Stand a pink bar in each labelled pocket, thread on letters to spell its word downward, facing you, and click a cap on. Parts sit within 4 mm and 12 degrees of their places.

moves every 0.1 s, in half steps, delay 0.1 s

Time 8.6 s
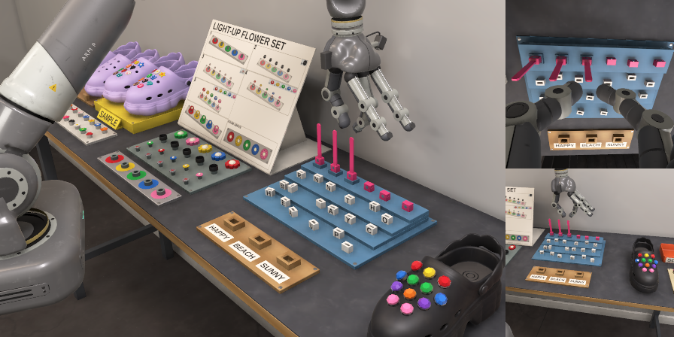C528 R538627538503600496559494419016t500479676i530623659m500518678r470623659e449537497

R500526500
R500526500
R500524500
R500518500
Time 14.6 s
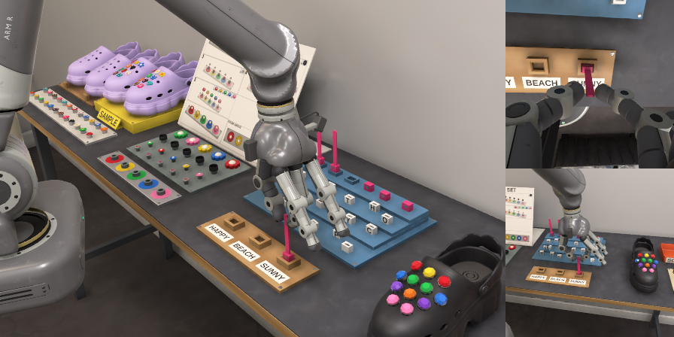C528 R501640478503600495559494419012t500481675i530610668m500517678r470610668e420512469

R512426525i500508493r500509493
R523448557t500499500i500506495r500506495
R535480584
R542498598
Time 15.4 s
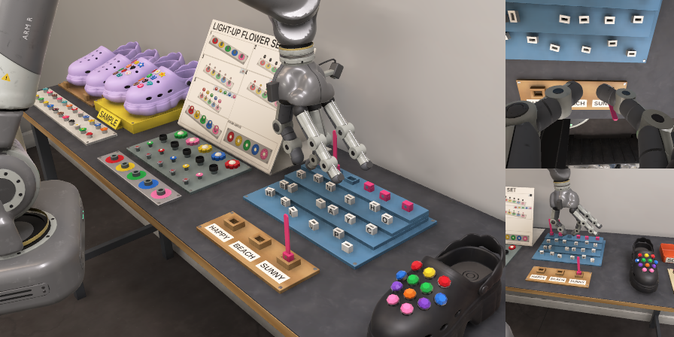C528 R512627505503600495559494419015t500479676i530625657m500518678r470620661e426516477

R540500596r500503497
R540500596r500503497
R540500596r500503497
R538500596r500503497
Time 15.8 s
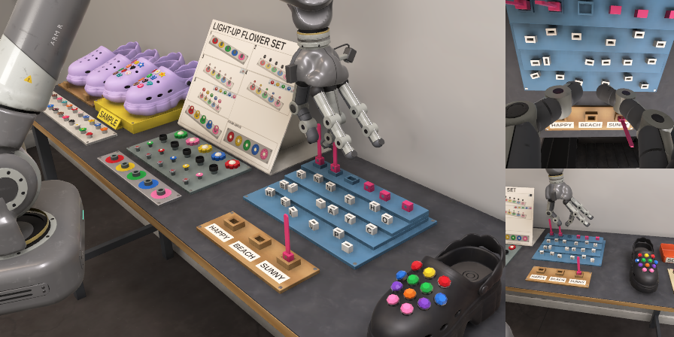C528 R521626527502600495559494419015t500479676i530625657m500518678r470618663e436524488

R535500588
R528500568
R521500545
R509500521r500506495
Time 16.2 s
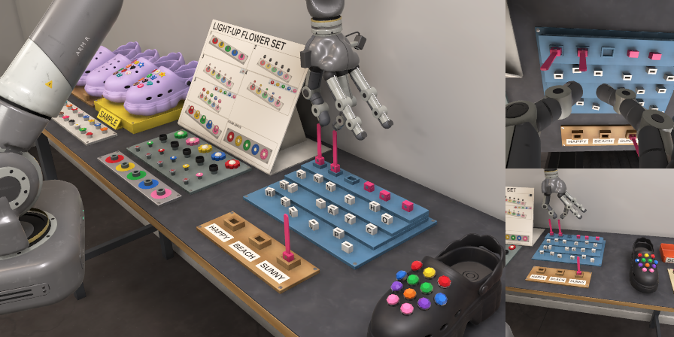C528 R529627546502600495559494419015t500479676i530625657m500518678r470616665e445535499

R502500506
hold
Rr500505496
Rr500505496
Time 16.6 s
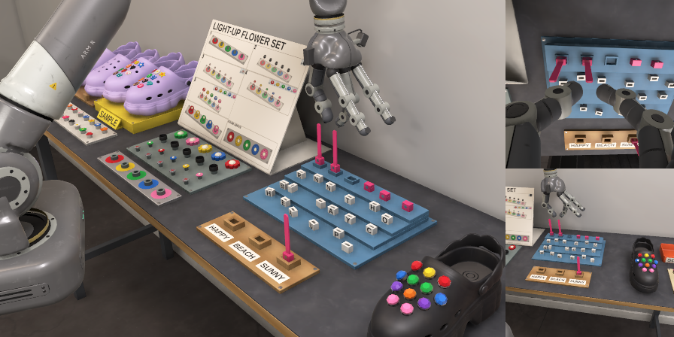C528 R530627548503600495559495419015t500479676i530625657m500518678r470618663e446537501

R500506500502496500500r500505496
R500514500502494500500r500504496
R502522498500496500500
R500526498
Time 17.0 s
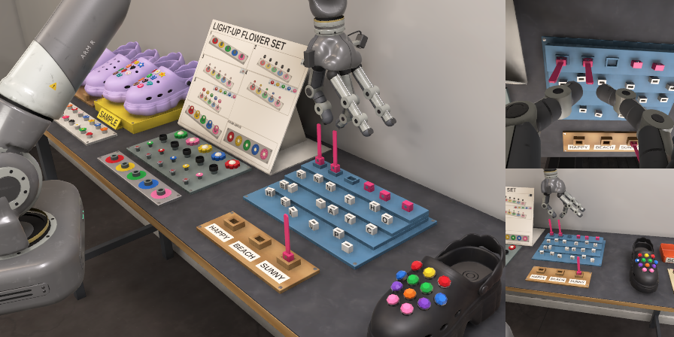C528 R530628548503600496561495421015t500479676i530625657m500518678r470623659e446537500

R500526500
R500524500
R500520500
R500514500
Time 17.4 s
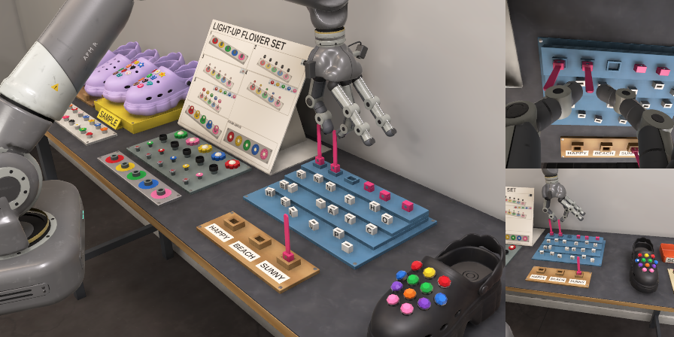C528 R530634548503600496561495421015t500479676i530625657m500518678r470624657e447538501

hold
R500502500
hold
hold
Rt500503500m500497500
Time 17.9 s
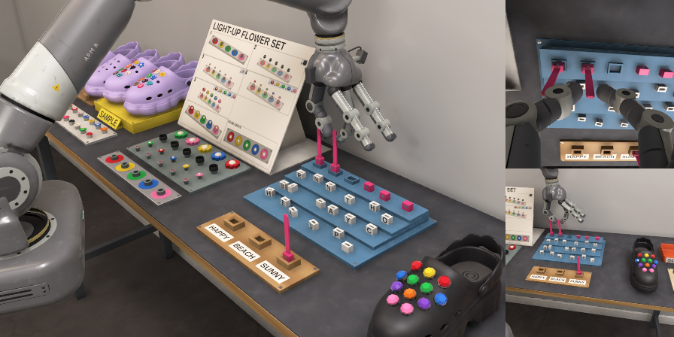C528 R530636548503600496561495421015t500480676i530625657m500518678r470624657e448539501

Rt500504500m500496500
Rt500504500
Rt500504500m500496500
Rt500502499m500497499r500499501
Rt500504498i500496504m500493497r500494505
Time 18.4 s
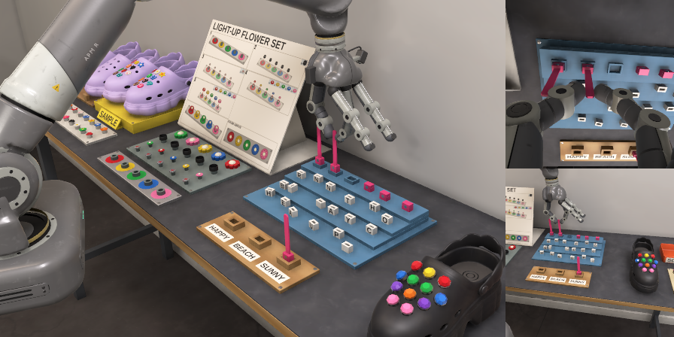C528 R530636548503600496561495421008t500483676i530625657m500514678r470624657e448539501

R500498500i500492507r500493506
R500484498t500504499i500491507r500492506
R496468494i500492506m500494498r500492506
R476470471i500494505r500492506
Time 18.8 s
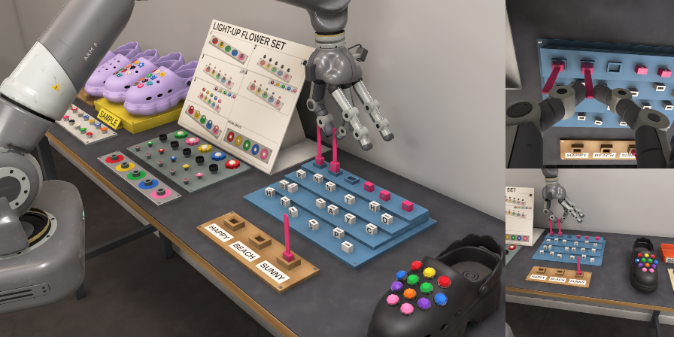C528 R530633548503600496561495421006t500484675i530616664m500513677r470616663e447538501

R457484444i500492505r500492505
R444496427r500492505
R441504421r500492505
R439508421500502500500i500495503r500493504
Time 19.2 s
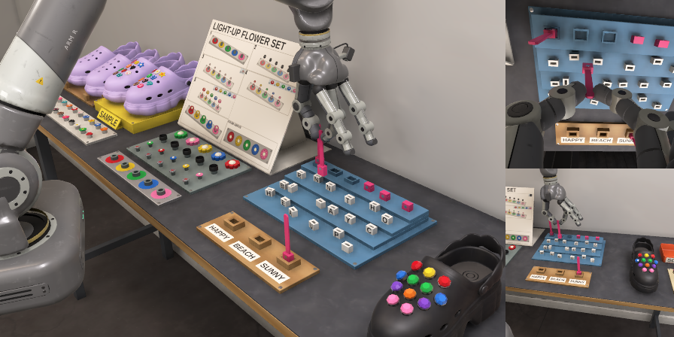C528 R520631536503600496561495421006t500484675i530607670m500513677r470607670e439528494

R439508419i500494503
R439508421
R439508421
R439508421
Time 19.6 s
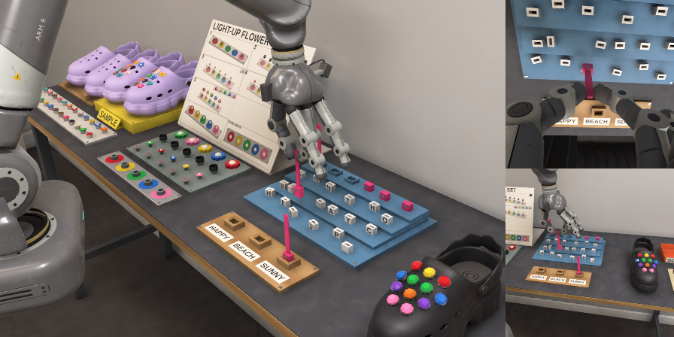C528 R507633518504600497561495421006t500484675i530601673m500513677r470601673e428518483

R439508421
R441508423500502502500
R446508429
R457506444
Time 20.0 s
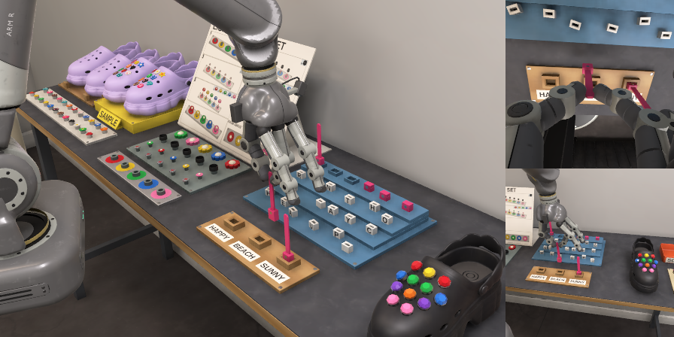C528 R493635499504600497560496420006t500484675i530601673m500513677r470601673e414511471

R472504464
R487502483
hold
hold
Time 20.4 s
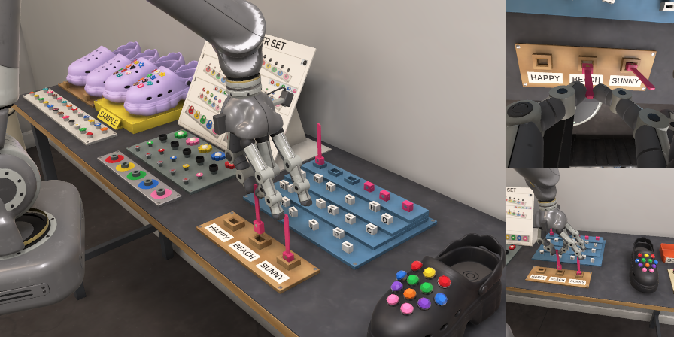C528 R489635494503600497560496420006t500484675i530601673m500513677r470601673e410510468

hold
R500502500
R500508500
R500514500
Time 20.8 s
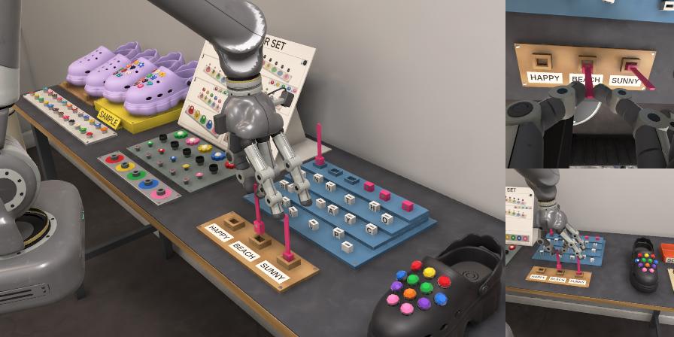C528 R489636494503600497560496420006t500484675i530601673m500513677r470601673e411510468

R502516500
R500516502
R500516502
R500516500
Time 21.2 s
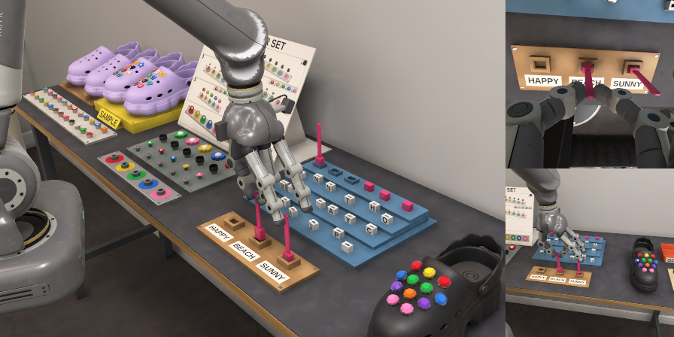C528 R489639495503600497560496420006t500484675i530601673m500513677r470601673e413510469

R500514498
R500508500
hold
hold
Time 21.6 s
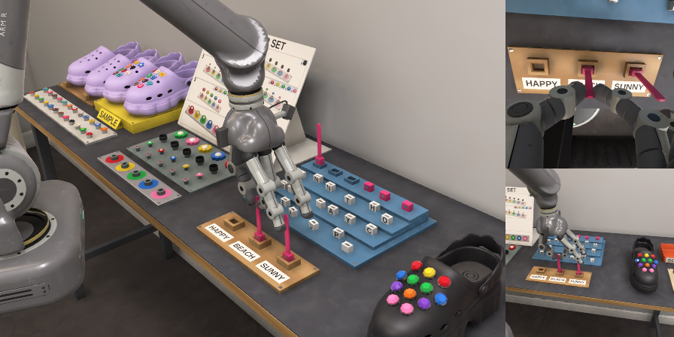C528 R489642495503600497560496420006t500484675i530601673m500513677r470601673e414511470

hold
Rt500502499m500497499
Rt500500499m500499500
Rt500498500m500501500
Rt500497500m500503500
Rt500497500m500504500
hold
Rt500498500i500512493r500511493
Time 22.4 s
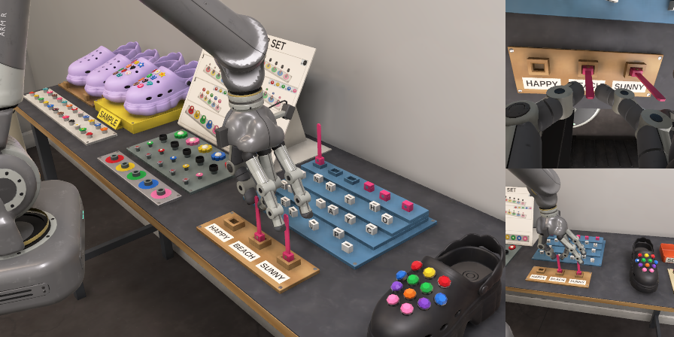C528 R489642495503600497560496420014t500481675i530601673m500517678r470601673e414511470

Rt500498500i500516490m500502500r500515490
R500490500i500516489r500515490
R500470500i500513491r500510493
R507448512i500509493r500507495
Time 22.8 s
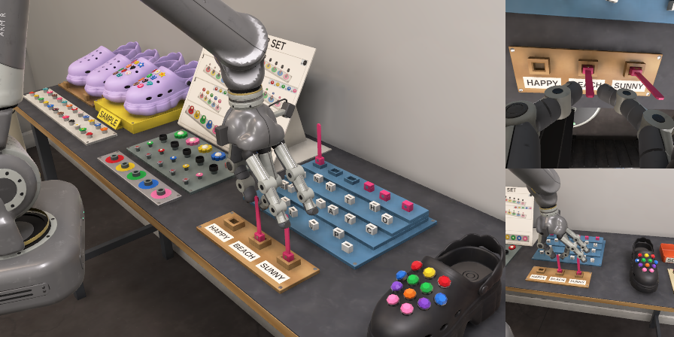C528 R489639495503600497560496420017t500479675i530619662m500519678r470617663e413510469

R518430533r500506495
R532438560r500505496
R543466584498500502500i500501499r500504497
R552492595i500501499
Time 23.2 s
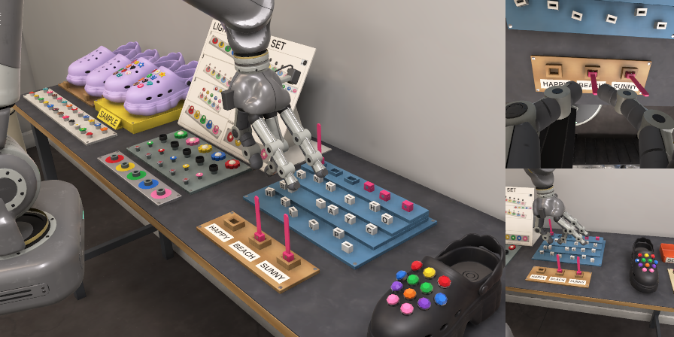C528 R494627504503600497560496420017t500479675i530624658m500519678r470623658e411510470

R554500599500502500500
R552500597
R550500597
R552502597
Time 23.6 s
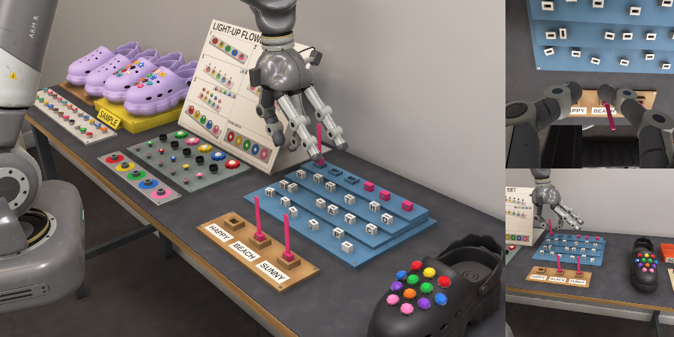C528 R505626526502600496559495419017t500479675i530624657m500519678r470625657e424516482

R552500597500502498500
R552500595
R550500595
R543500582
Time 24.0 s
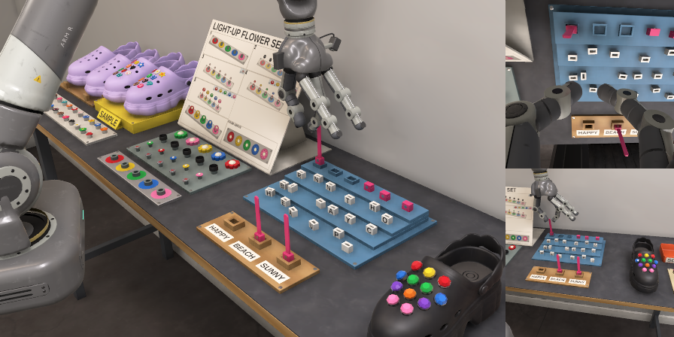C528 R517627547503600495558495419017t500479675i530624657m500519678r470625657e436527495

R534500560
R520500535
R507500514
hold
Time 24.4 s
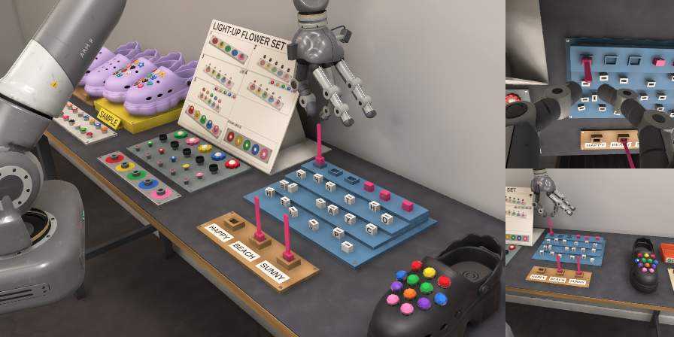C528 R523627559503600495558494419017t500479675i530624657m500519678r470625657e443537504

hold
hold
R500506500500498500500
R500514498500496500500
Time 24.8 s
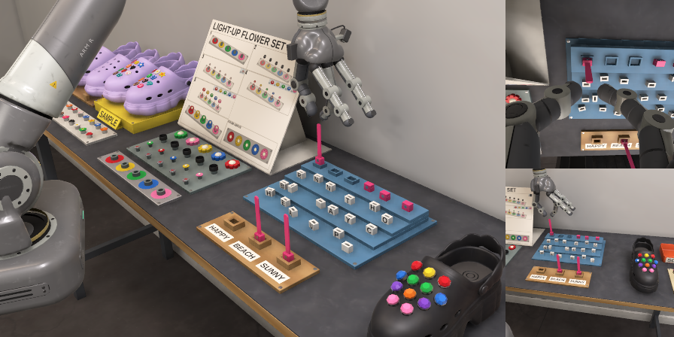C528 R523627559503600496558495419017t500479675i530624657m500519678r470625657e443537504

R500522498500496500500
R500526500
R500526500
R500524500
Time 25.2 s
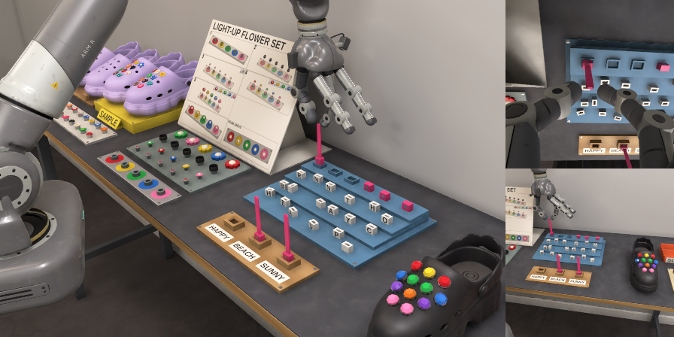C528 R523632559503600496560495420017t500479675i530624657m500519678r470625657e444538504

R500520498
R500514500
R500508500
hold
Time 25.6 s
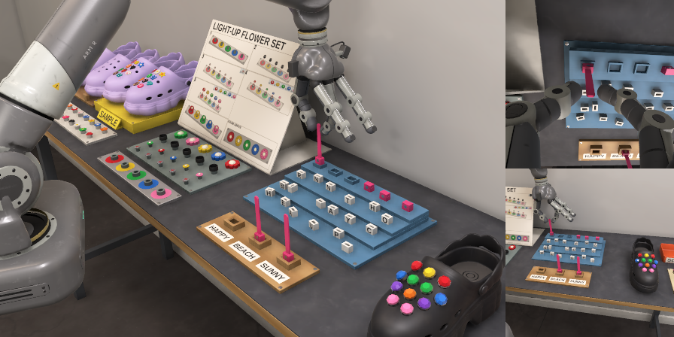C528 R523636559503600496560495420017t500479675i530624657m500519678r470625657e444538505

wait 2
Rt500504500m500496500
hold
Rm500496500
Rt500504500m500496500
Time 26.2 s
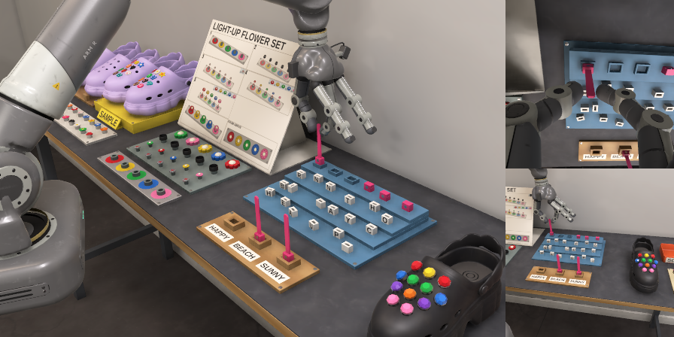C528 R523636558503600496560495420013t500481675i530624657m500517678r470625657e444538505

Rt500500501m500499500
Rt500503499i500496503m500495498r500497503
Rt500504498i500493506m500493497r500493506
Rt500505498i500492506r500493506
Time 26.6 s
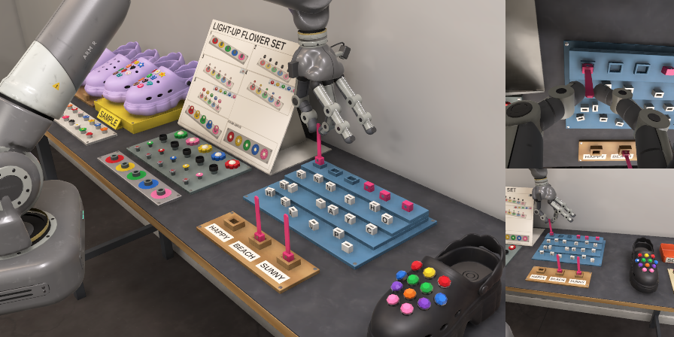C528 R523636558503600496560495420007t500483676i530622659m500514677r470624658e444538505

R500488498i500492506r500492506
R498468498i500492506r500492506
R481464481i500492505r500492506
R451482451i500492505r500492505
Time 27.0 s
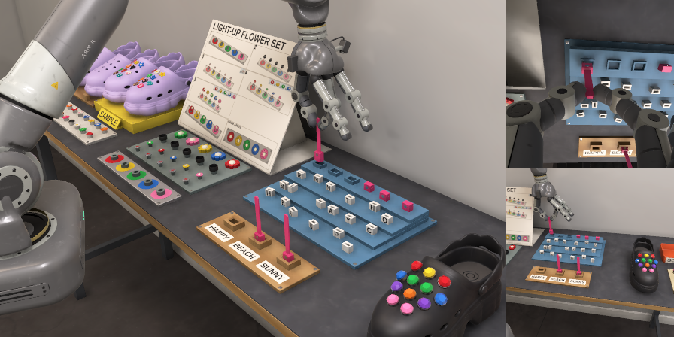C528 R522631558503600496560495420006t500484675i530612666m500513677r470613666e444537504

R430498428i500492505r500494504
R421504421i500493504r500496503
R421508421500502502500i500494503r500496502
R421510423i500496502r500498501
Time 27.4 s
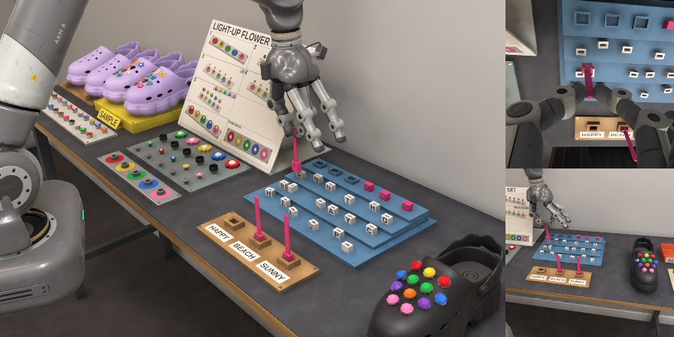C528 R507631543504600496560495420006t500484675i530603672m500513677r470607671e432524494

R421510423
R421510423498502500500r500498501
R421510421
R423510422
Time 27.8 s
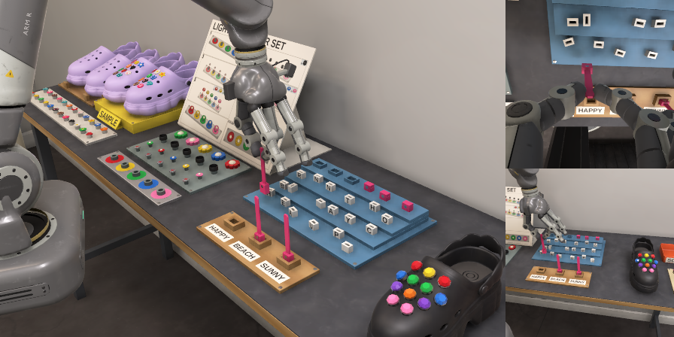C528 R490634525504600497559495419006t500484675i530600673m500513677r470604672e419514482

R434508434
R451506451r500498501
R472504470
R489502489
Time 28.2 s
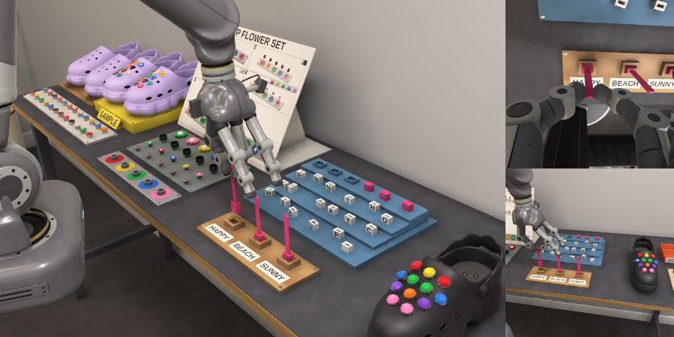C528 R476635512504600496559495419006t500484675i530600673m500513677r470601673e406509470

hold
hold
hold
R500502500500498500500
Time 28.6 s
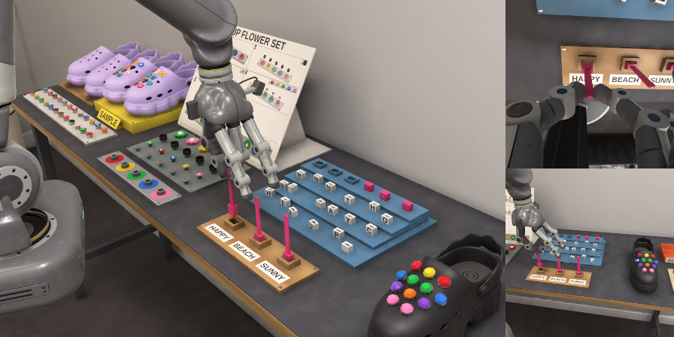C528 R476635512503600496559495419006t500484675i530600673m500513677r470601674e406509470

R500508500498496500500
R500514500
R502516502
R500516500
